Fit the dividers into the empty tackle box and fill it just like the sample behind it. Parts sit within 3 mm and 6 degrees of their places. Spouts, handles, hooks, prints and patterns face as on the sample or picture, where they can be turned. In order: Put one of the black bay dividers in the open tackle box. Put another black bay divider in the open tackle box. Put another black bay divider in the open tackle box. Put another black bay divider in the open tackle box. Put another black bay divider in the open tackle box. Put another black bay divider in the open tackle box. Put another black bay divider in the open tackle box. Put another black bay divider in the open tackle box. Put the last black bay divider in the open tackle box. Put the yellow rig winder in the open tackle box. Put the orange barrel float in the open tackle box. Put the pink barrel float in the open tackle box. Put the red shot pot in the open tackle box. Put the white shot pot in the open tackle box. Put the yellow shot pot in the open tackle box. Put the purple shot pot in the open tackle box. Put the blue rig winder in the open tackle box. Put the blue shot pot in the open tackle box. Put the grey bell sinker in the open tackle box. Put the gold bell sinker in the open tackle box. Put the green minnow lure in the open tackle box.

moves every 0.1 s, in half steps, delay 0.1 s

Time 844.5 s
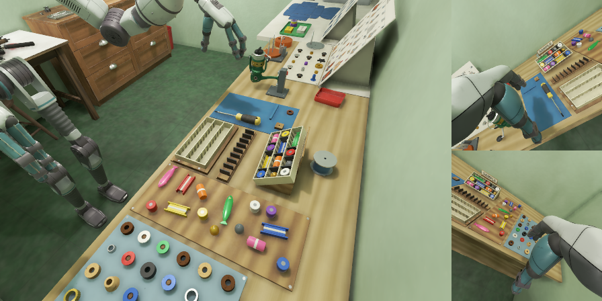C546 R392584329500600500589500454119t521486652i530630654m506630655e271588331 L492585456501600500411500546119t521513652i530370654m506370654e379582514

hold
R498514501501500502500 L498514501501500502500
R496536501503500503500e498528507 L497540503503500503500e502520519
R494560502501500504500e501552507 L495564504e505540529
R495572504e502568506 L495576504501500504500e506556533
R504548502e508562501 L502548499e513550528
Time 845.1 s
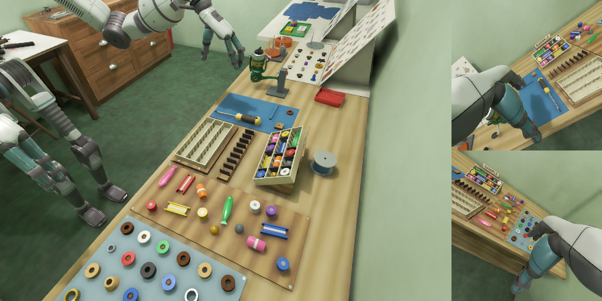C546 R390594329496600502589504454119t521486652i530630654m506630655e270594332 L491597457498600502411497546119t521513652i530370654m506370654e379586518

R503536497e510556500 L504532499497500497500e516542523
R502534499e512556498 L502532499e513544523
R503526497500500497500e516554497 L503520497e518538522
R506512498499500496500e522550495 L506510498497500497500e523532522
R505500496e522534495 L506496498e522518521
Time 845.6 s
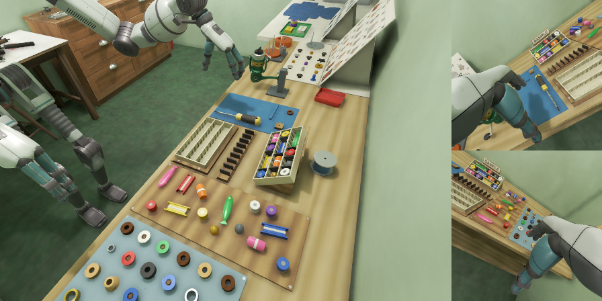C546 R391603329499600501589502454119t521486652i530630654m506630655e273609333 L491605456499600501411499546119t521513652i530370654m506370654e383598524

R502492499499500498500 L504490499e513502513
hold
L497504500
L497508500500500500500
hold
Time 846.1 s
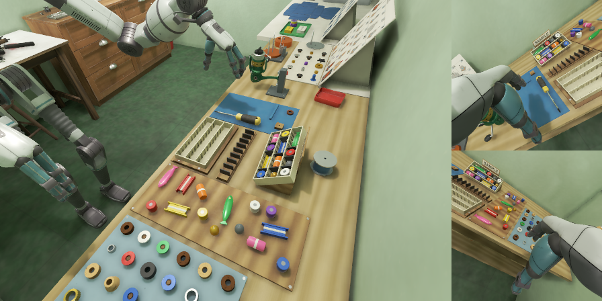C546 R392602328500600500589500454119t521486652i530630654m506630655e276613332 L492603456501600500411500546119t521513652i530370654m506370654e386600527

B506501500
B516504500
B529507501
B540510501
B550513501
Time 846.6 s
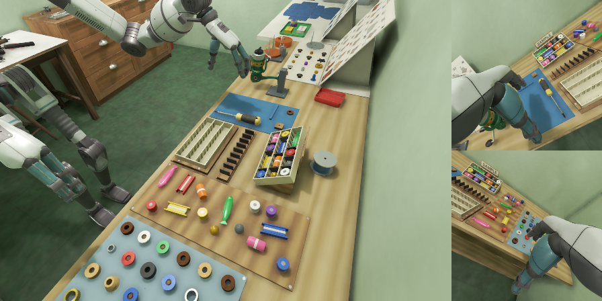C546 R399602327501600500589500454119t521486652i530630654m506630655e281614330 L499603455502600500411501546119t521514652i530370654m506370654e391600525

B558515501
R503502500 B563515501
B565515502
B564516502
B561515501
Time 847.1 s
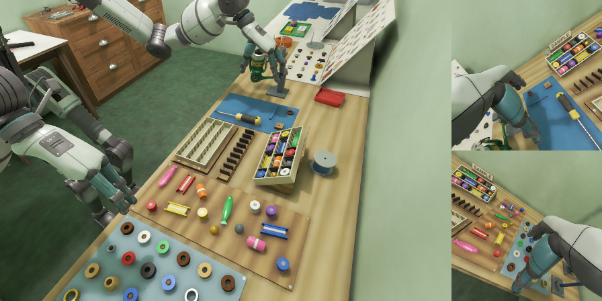C546 R435602319500600500589500455119t521486652i530630654m506630655e319614322 L535604447501600501411500546119t521514652i530370654m506370654e427600517

B556514501
B548512501
B538509501
B526506500
L493494501 B513503500
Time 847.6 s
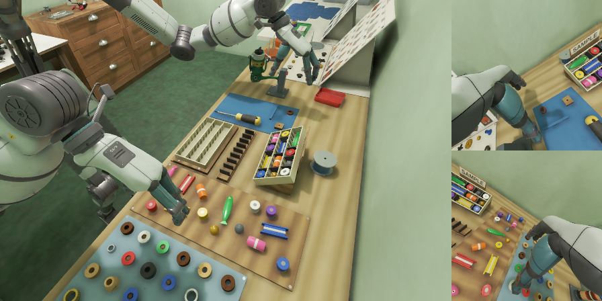C546 R458603314499600500589501455119t521486652i530630654m506630655e340613317 L558605443500600501411500545119t521514652i530370654m506370654e448600513

hold
hold
hold
hold
hold
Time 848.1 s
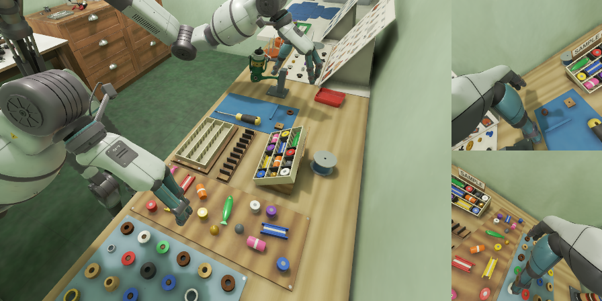C546 R459602314500600500589500455119t521486652i530630654m506630655e343614316 L558603442501600500411501546119t521514652i530370654m506370654e451600512

hold
hold
hold
hold
hold
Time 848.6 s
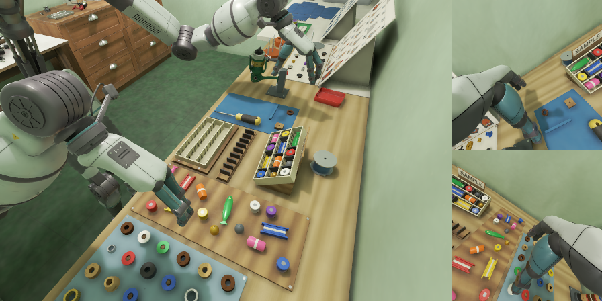C546 R459602314500600500589500455119t521486652i530630654m506630655e343614316 L558604442501600500411501546119t521514652i530370654m506370654e451600512

hold
Li498500500m500510500
Li496500500m500537493
Li493500499m501565468
Li494500499m502561450
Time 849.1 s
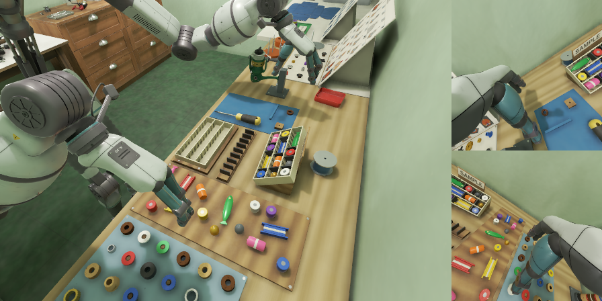C546 R459602314500600500589500455119t521486652i530630654m506630655e343614316 L558604442501600500411500546110t521514652i527371653m506395651e451600512

Lm503537448
hold
Li499500500
Lm500500496
hold
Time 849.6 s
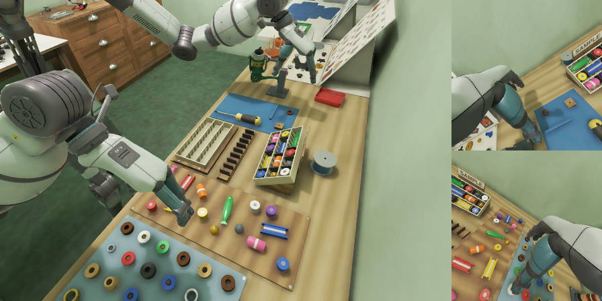C546 R459602314500600500589500455119t521486652i530630654m506630655e343614316 L558604442501600500411500546085t521514652i522370653m508446594e451600512

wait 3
R486500486 L486502483500508500500t500497501i500510502
R467500468 L472504464497516500500t500494501i500513502
R445500446 L460506450497522500500t500491501i500515501
R431498432 L455506446497526500500t500489500i500512500
R426500426 L454508445497526500500t500489500i500511500
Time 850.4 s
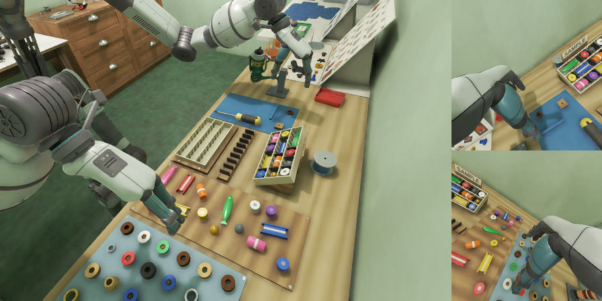C546 R453602308500600500589500455119t521486652i530630654m506630655e336613314 L554605436501600499416501554073t522508653i522384655m508445593e450601511

R429500429 L454510445496526501500t500489500i500510500
R446500444 L456508443496526501500t500490500i500511500
R463500463 L458508444496526501500t500489500i500511500
R482502481 L458508444496526501500t500489500i500511500
L457508445494526499500t500488500i501511500
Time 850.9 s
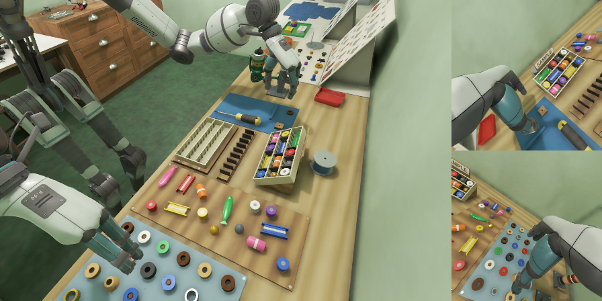C546 R437602292500600501589500455119t521486652i530630654m506630655e317608309 L541607420501600496432503574045t522490653i522403655m508445593e448604509

L457508445496526498500t500489500i501511500
L457510445497526500500t500490500i501511500e497510477
L457506445496526501500t500490500i501511500
L456508443496526501500t500490500i501511500
L456508443496526501500t500490500i500504500
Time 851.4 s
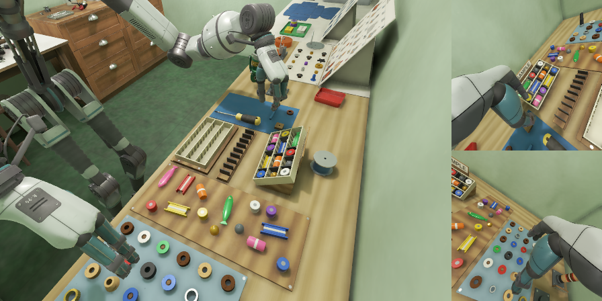C546 R437602291500600500589500455119t521486652i530630654m506630655e318608309 L530609407500600493450506586023t521475653i523417655m508445593e447605505

L456508443496528501500t500490500i500504500
L457508445496526501500t500489500i500503500
L457508445497526500500t500497499i501507499m500500499
L457508442497526500500t500501500i500501500m500501500
L457508442496526501500t500499500e503508465
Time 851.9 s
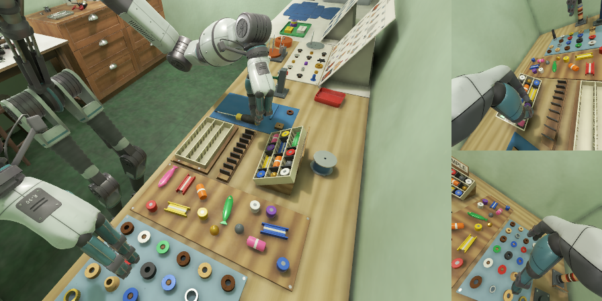C546 R437602291500600500589500455119t521486652i530630654m506630655e318608309 L519611392499600491471509595005t522461653i524426655m508445593e448607499

L456508443496526501500t500498500i500501500e500510464
L457508445496526501500t501489497i502511497m500500497
L457506445497526500500t500498500i500499500m500499500
L456508443496526501500t500498500i500501500
L456512443496526501500t500495499i500503499m500500498
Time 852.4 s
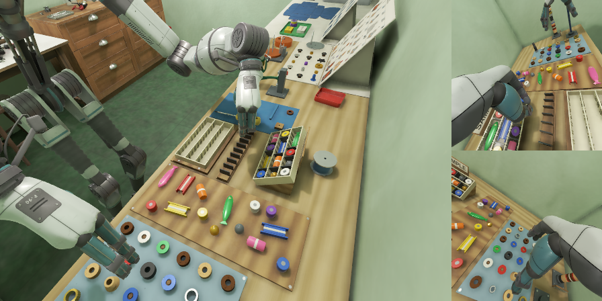C546 R437602291500600500589500455119t521486652i530630654m506630655e318608309 L507613377496599488495511599000t522456652i525433653m508446591e449608490

L458516447496528501500t499501501i499497501m500500501
L462522451496528498500i499495501
L468532459497526500500
L477540470497516500500
L484542480
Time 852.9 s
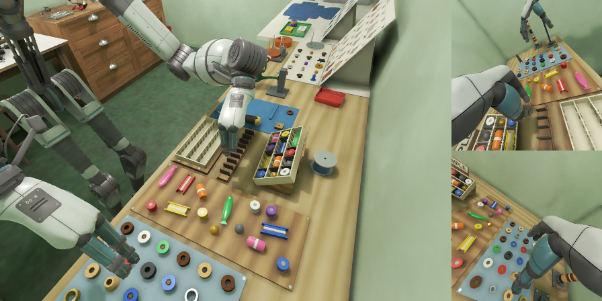C546 R437602291500600500589500455119t521486652i530630654m506630655e318608309 L497618364494599487519514597001t521458653i524426655m508445593e451608481

L490542487e478516492
L495538494
L498524497
hold
hold
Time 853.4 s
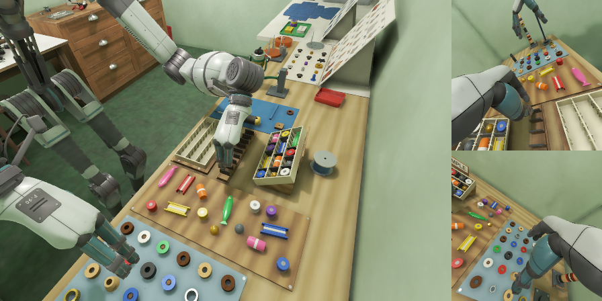C546 R437602291500600500589500455119t521486652i530630654m506630655e318609309 L494628360493599486521515597002t521458653i524426655m508445593e447611480

hold
L500512503
L498524504501498502500
L498532501
L500530500
L500528500
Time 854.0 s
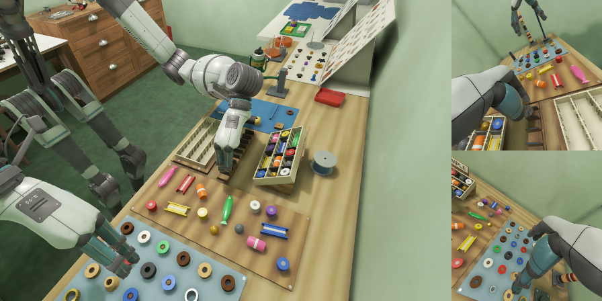C546 R437602291500600500589500455119t521486652i530630654m506630655e318609309 L494632361493599487520515597002t521458653i524426655m508445593e445612480

L500526500
L500516500
Lt500501500
hold
hold
Lt500503500
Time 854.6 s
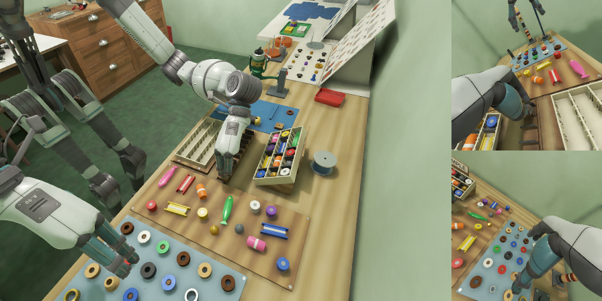C546 R437602291500600500589500455119t521486652i530630654m506630655e318608309 L494637361493599487520514597000t522456653i524426655m508445593e444613480

hold
Lt500504501
Lt500500501i500502500
Lt500498501i501504500
Lt500497500i501505500
Lt500496500i501505500
Lt499496500i500505500
Li500505500
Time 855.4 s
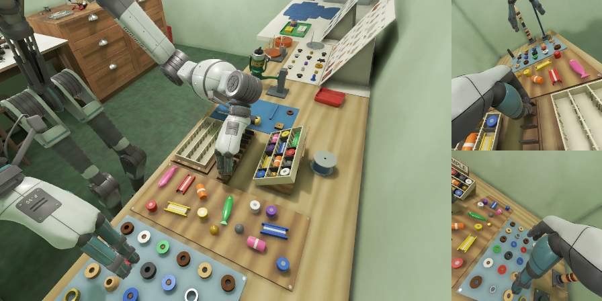C546 R437602291500600500589500455119t521486652i530630654m506630655e318609309 L494637361493599487520515597000t522454653i525430655m508445593e444613481

Lt500499499i500502499
Lt501493497i501508496m500500497
Lt502486495i502514494m500501496
Lt502484494i503516494
L500492500m500500496
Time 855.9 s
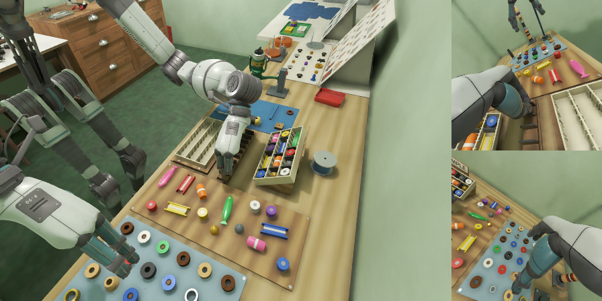C546 R437602291500600500589500455119t521486652i530630654m506630655e318609309 L494637361493599487520515597000t521452652i525433654m508445591e444613480

L500474500m500500496
L499458506m501500496
L494454518m501500496
L485462542
L472478575m500500496
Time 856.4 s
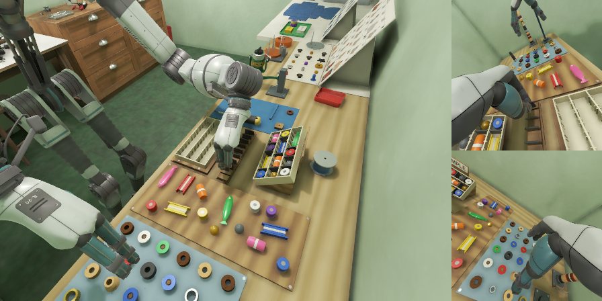C546 R437602291500600500589500455119t521486652i530630654m506630655e318608309 L494630362493599487520515597000t521451652i525434655m509446585e445612482

L462492601e460508592
L458500612m500500496e449506601
L457502613
L458502612
L457504610501500502500t503485495m500498499
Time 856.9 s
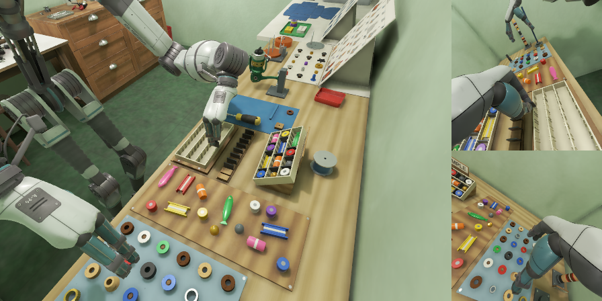C546 R437602291500600501589500455119t521486652i530630654m506630655e318608309 L485627386494599486520515597000t521451652i525434655m509446580e436612505

L458504609
L463508598
L473516572e452486565
L483520544
L494516518
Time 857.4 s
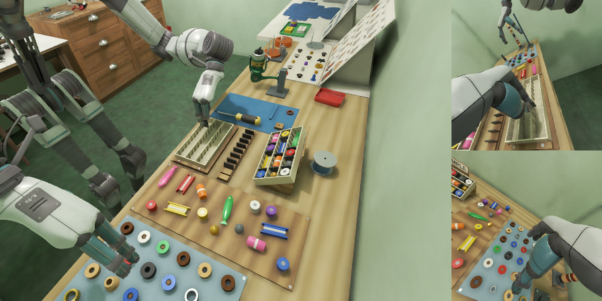C546 R437602291500600501589500455119t521486652i530630654m506630655e318608309 L475628412494599486520515597000t522451652i525434655m509444579e422608529

hold
R500500500
hold
hold
L500504497502500499500
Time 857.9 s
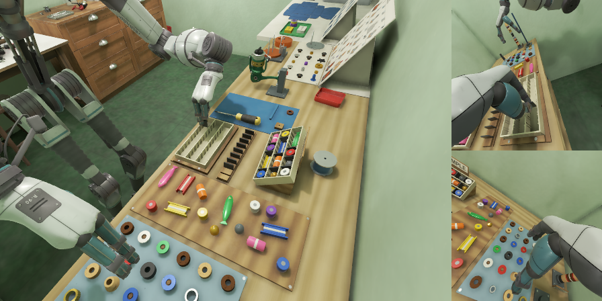C546 R437602291500600500589500455119t521486652i530630654m506630655e318608309 L474630414493599486520515597000t522451652i525434655m509444579e420607531

L499508496502498496500
L500510497
L500508500
hold
L500504500
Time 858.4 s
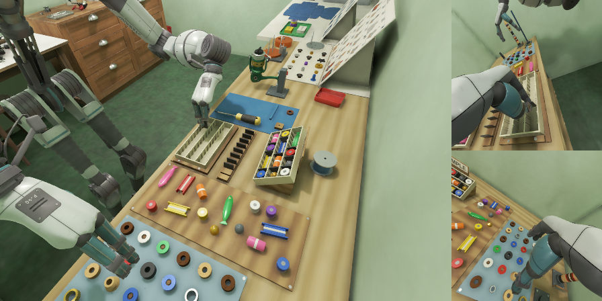C546 R437602291500600500589500455119t521486652i530630654m506630655e318608309 L474632414495599487520514597000t522451652i525434655m509444579e420608531

hold
hold
L500516500t504482493i503518492
L500528500t504477491i504523490
L500536500t504476490i504523489
